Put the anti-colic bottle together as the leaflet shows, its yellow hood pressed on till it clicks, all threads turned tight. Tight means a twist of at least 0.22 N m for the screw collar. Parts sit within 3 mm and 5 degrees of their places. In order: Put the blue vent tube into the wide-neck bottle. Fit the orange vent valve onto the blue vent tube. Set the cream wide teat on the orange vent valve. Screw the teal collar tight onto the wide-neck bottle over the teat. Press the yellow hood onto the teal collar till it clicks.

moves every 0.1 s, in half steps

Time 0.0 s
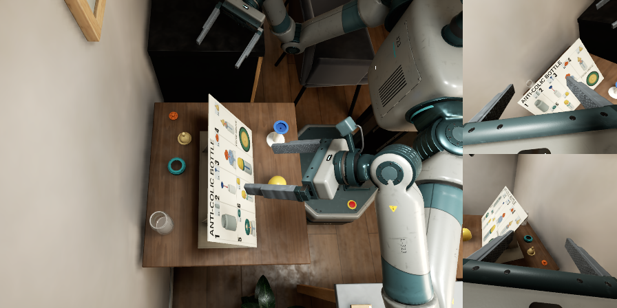C569 R495697406449528419414483549128e572751471 L522664306425563519550535580128e596664224

R501498503 L503498503
R502494501 L503494503
R502486501e500486500 L503484503e497488501
R504472501e500472500 L502470501e497474501
R503456503e500456500 L502454501e498458499
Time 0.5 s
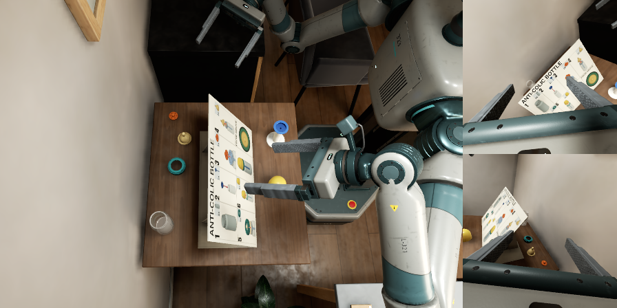C569 R495696406449529419414484549128e571749472 L522662306425563519550535580128e596662224

R503440503e496446501 L504440501e495448502
R503430503e491438501 L503430503e490442503
R501432503e494438500 L503432503e492442504
R501434503e496438501 L501434503e495442502
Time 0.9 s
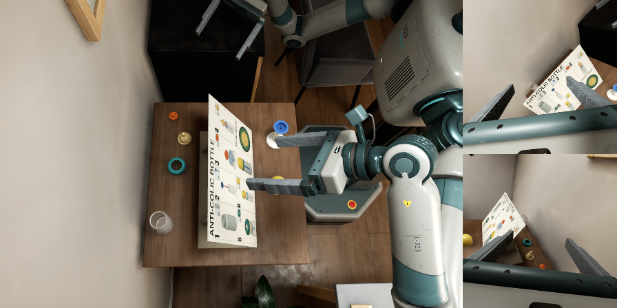C569 R495686406449529419414483549128e570740472 L522652306425563519550535580128e595653224

R501438503e498442499 L501438503e497442501
R504442501e501444498 L501442503e497444501
R504444501e503446499 L503444503e498446499
R504442501e501444498 L503442503e497444501
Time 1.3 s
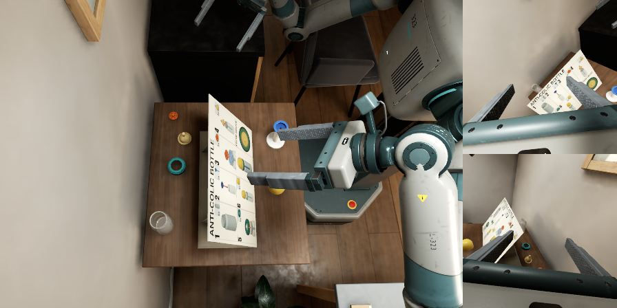C569 R495676406449529419414484549128e570731472 L522643306425563519550535580128e595644224

R501442503e500442500 L503440503e497444501
R501440503e498442499 L503440503e497444501
R501442503e500444500 L503440503e497446501
R503442503e500444500 L504442501e497446501
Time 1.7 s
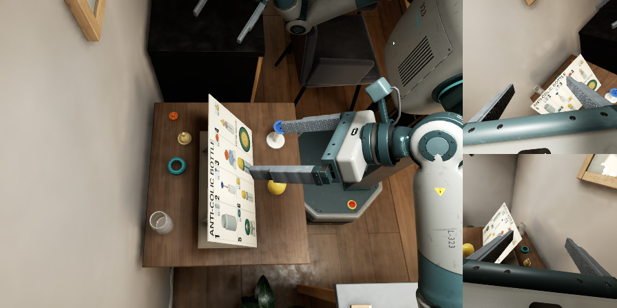C569 R495667406449529419414484549128e570721472 L522634306425563519550535580128e595635224

R504444501e501446498 L502444501e500446500
R504448501e503448497 L502448501e500448500
R502458501e510454497 L501456503e505452498
R501472503e510468497 L503470503e503466499
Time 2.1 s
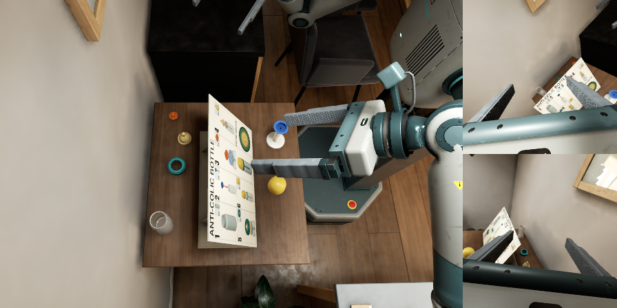C569 R495659406449529419414484549128e571713472 L522625305425563519550535580128e595626224

hold
R503494503
hold
hold
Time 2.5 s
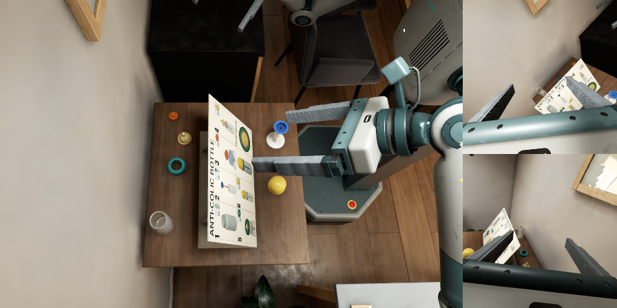C569 R495658406449529419414484549128e572711471 L522624306425563519550535580128e596624224

hold
R503496499
R505496491500498500500
R507496479501498498500e490494499
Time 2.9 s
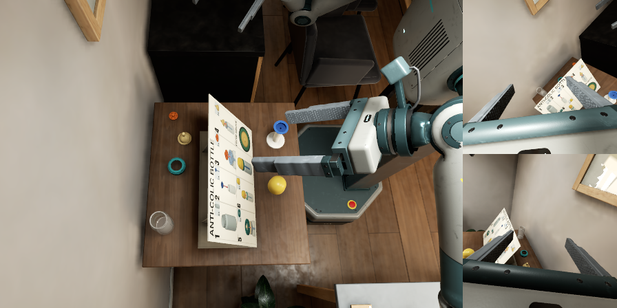C569 R495657406449529419414484548128e571711471 L522624306425563519550535580128e596624224

R509496467501496496500e485490499
R514496454501494492500e480486497
R519496441501492490500e475482493
R523496428504490489500e469478491
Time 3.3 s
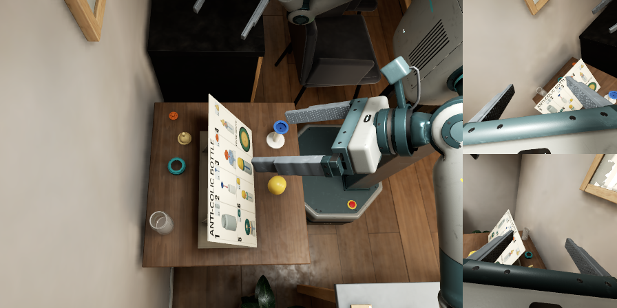C569 R497657398453532418412487545128e569709471 L522624306425563519550535580128e596624224

R529498417504490489500e465474492
R534500408507490487500e463472491
R543506403507490486500e461470491
R548510398508488484500e457464489
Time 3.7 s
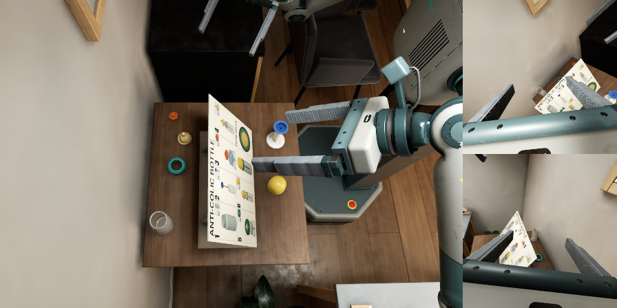C569 R502658382460538417409492540128e563705469 L522624305425563519550535580128e596624224

R556518395510488482500e455462489
R562526395513488481500e455458489
R568534397516490480500e453454488
R573544401517492481500e453452490
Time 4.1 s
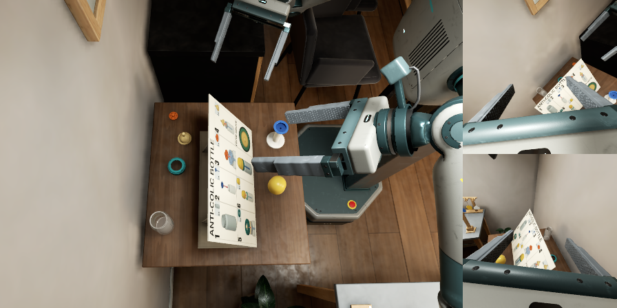C569 R511662365469548418406499535128e556698467 L522624305425563519550535580128e596624224

R577554408520494479500e453450490
R580564418522496480500e455448490 L503498503
R583572427522496480500e457446491
R583580440524498481500e457444491
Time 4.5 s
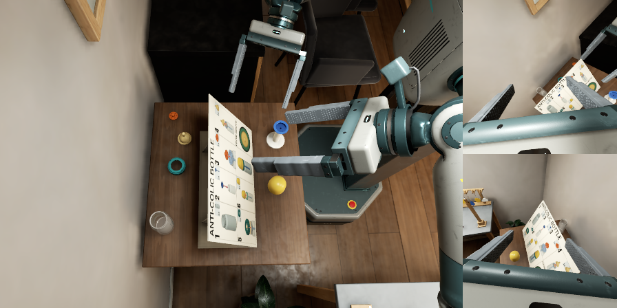C569 R523673351477560423406506533128e549690465 L522624305425563519550535580128e596624224

R580588452526500481500e458444492
R577594468527504484500e460442492
R572598481529506485500e462442493
R567600496528506487500e465442496
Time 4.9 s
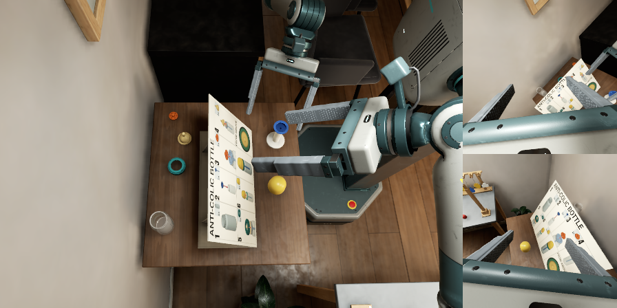C569 R535688345481572434407509536128e542681464 L522624305425563519550535580128e596624224

R561602509527508488500e467442497
R552600520527510488500e471444498
R544598530527512490500e473446497
R539592539526512492500e475448498
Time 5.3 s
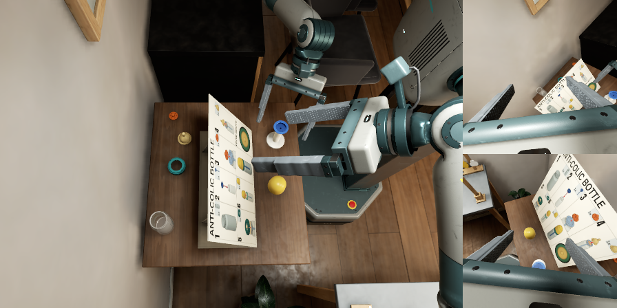C569 R543704348482583446410508543128e537673463 L522624306425563519550535580128e596624224

R533586545525512494500e477450498
R527580550523512495500e480454502
R521572550520512497500e483456500
R516564550518512498500e485462499
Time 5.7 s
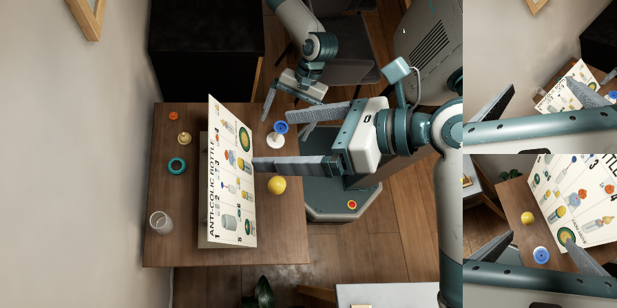C569 R547718355481589458413505550128e534666463 L522624305425563519550535580128e596624224

R512554549518510498500e487466502
R509546546515510499500e490472499
R508536539513508498500e491476501
R506526532509506499500e494478500
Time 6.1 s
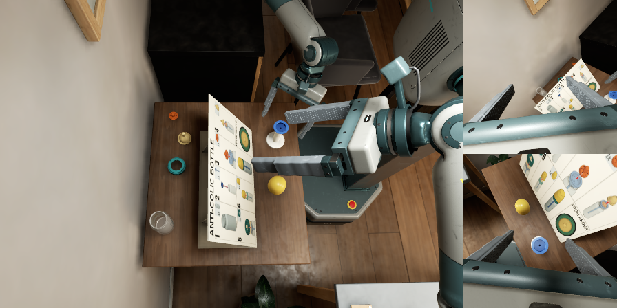C569 R548725362479592467416501555128e533661463 L522624306425563519550535580128e596624224

R505518523506504500500e494484498
hold
hold
hold
hold
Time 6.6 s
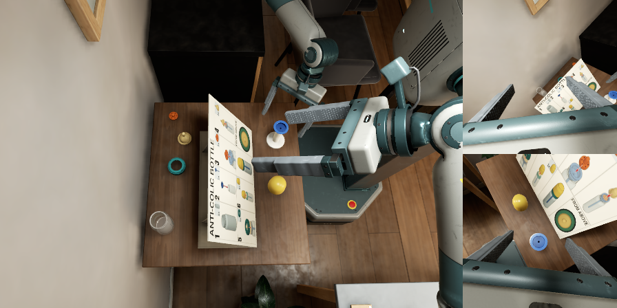C569 R549727364479593469417500556128e532659463 L522624305425563519550535580128e596624224

hold
hold
R503496503
hold
hold
R503498503
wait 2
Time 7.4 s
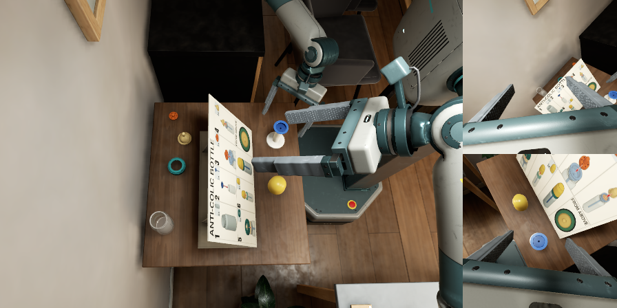C569 R549727364479593469417500556128e532659463 L522624306425563519550535580128e596624224

R503510503500500500464
R502524505500500500460
R502540505500500500460
R502548505500500500476
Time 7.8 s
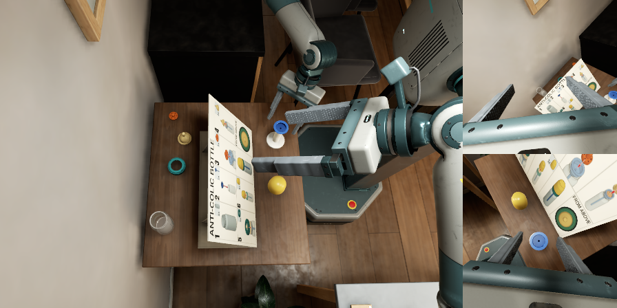C569 R549731364479593469417500556070e533661464 L522624305425563519550535580128e596624224

R503544503
R503536503
R501522503
hold
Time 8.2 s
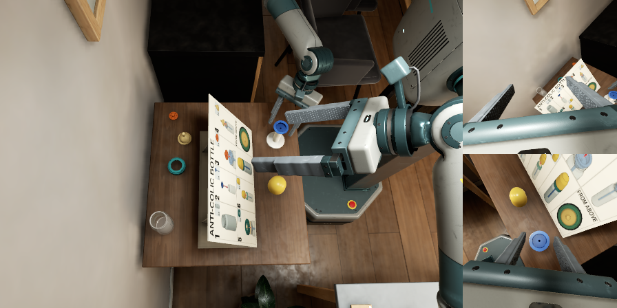C569 R549737365479593469417500556068e534666465 L522624306425563519550535580128e596624224

hold
hold
R502498501500500500478
hold
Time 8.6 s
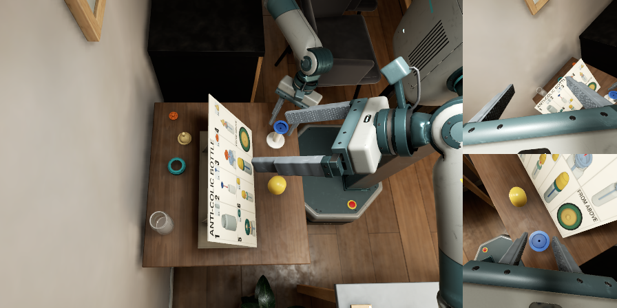C569 R549737365479593469417500556049e535666465 L522624305425563519550535580128e596624224

hold
hold
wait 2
R503482503e494482498
R503462503e488468498
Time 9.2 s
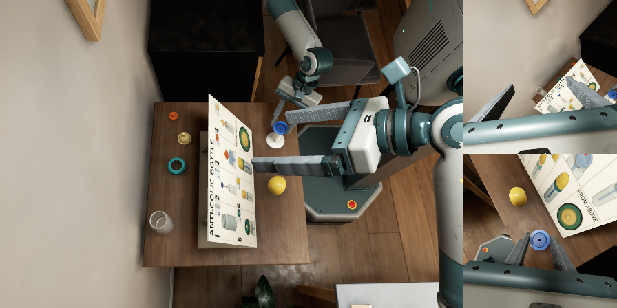C569 R549737364479593469417500556048e534666465 L522624306425563519550535580128e596624224

R501436503
R502418501
R502406501
R504400501e479432493
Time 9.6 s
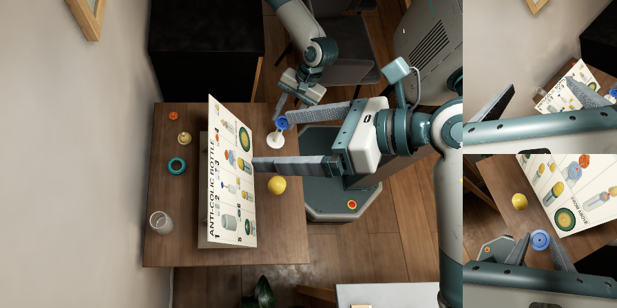C569 R549725364479593469417500556048e532658464 L522624305425563519550535580128e596624224

R501400503e479426493
R501400503e481424493
R501404503e486430493
R504410501e487434495
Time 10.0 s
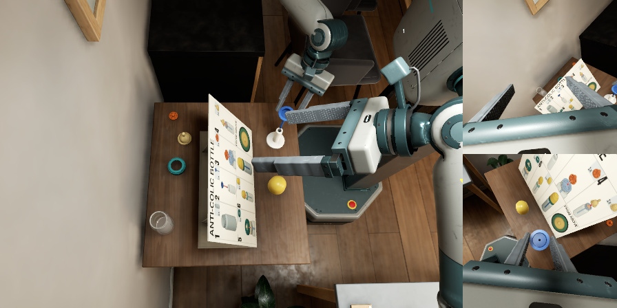C569 R549709365479593469417500556048e529646463 L522624305425563519550535580128e596624224

R504428501e491446495
R504450501e494462500
R501472503
R501486503
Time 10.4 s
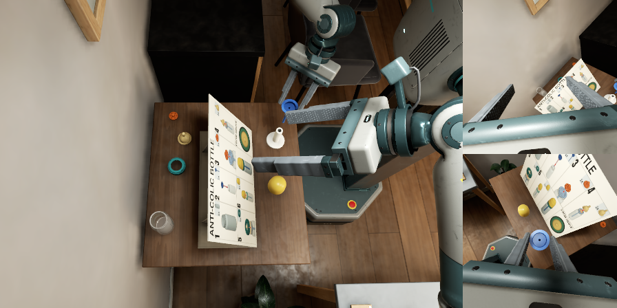C569 R549700364479593469417500556048e527639462 L522624305425563519550535580128e596623224

hold
hold
hold
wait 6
B501508500
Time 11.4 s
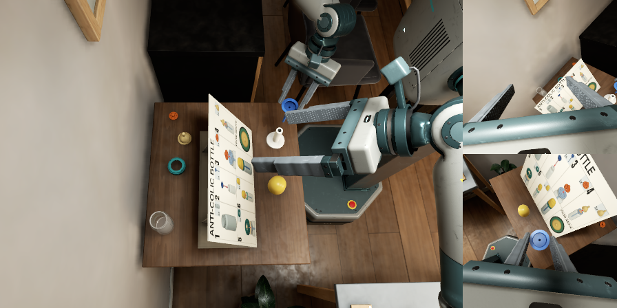C569 R549699364479593469417500556048e527638462 L522624305425563519550535580128e596623224

B502521500
B504536500
B505546500
B505549500
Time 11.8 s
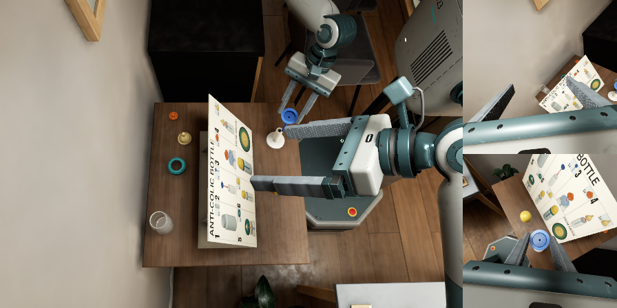C569 R548699353479593469417500556048e526638449 L521623294425563519549535580128e595623211

B504543500
B503529501
B502514500
B506508500
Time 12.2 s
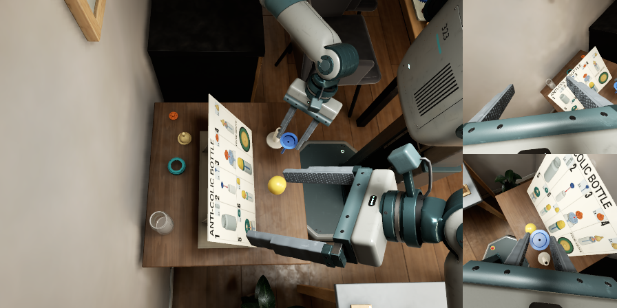C569 R547700337479593470417500556048e525638437 L520624277425563520550534580128e593623198

B516515500
B528527500
B537536500
B541541500
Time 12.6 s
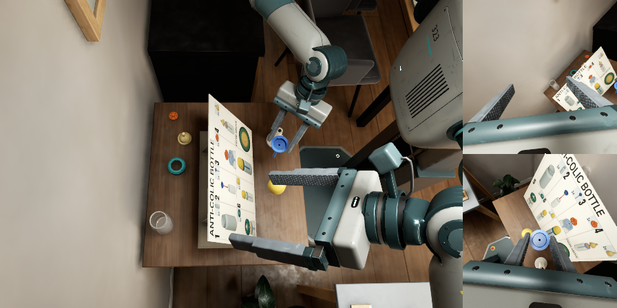C569 R538699331479593468417500556048e516639427 L511623273425563519549535579128e584624189

B540541501
B534535500
B525525500
B513512499
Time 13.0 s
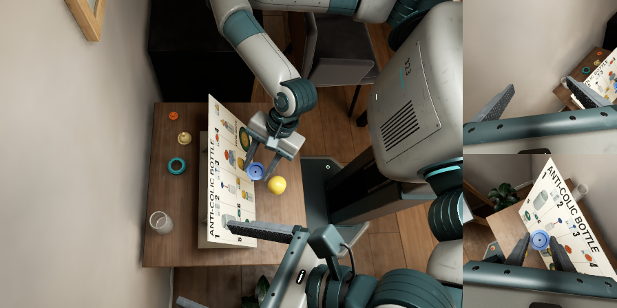C569 R522700313480593470417500556048e501638412 L495625254425563519550534580128e570623174

hold
hold
hold
hold
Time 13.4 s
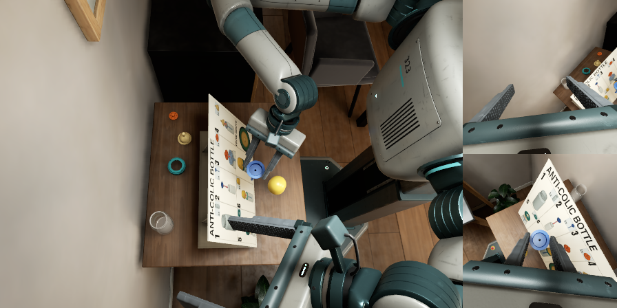C569 R523699315479593469417500556048e501638412 L496623256425563519550535579128e569623173

hold
hold
hold
hold
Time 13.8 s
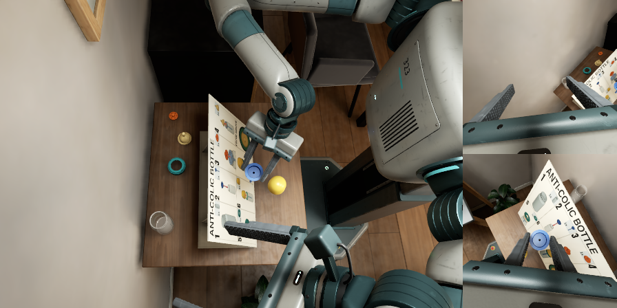C569 R522700313479593469417500556048e500638411 L495624254425563519550534580128e569623173

hold
hold
hold
hold
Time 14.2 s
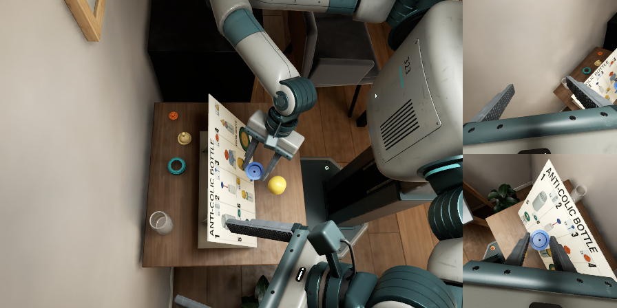C569 R522699314479593469417500556048e500638411 L495624255425563519550535580128e569623173

L501498503
L496494505503498503500
L487490506507496505500
L475484506512494508500
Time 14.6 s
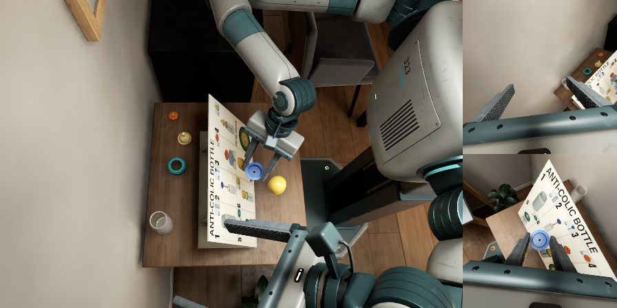C569 R522699314479593469417500556048e500638411 L494623255424562519549534580128e569624173

L462480506517492512500
L450474504522490516500e505512498
L440468502526490522500e510512497
L432462501529488525500e512514496
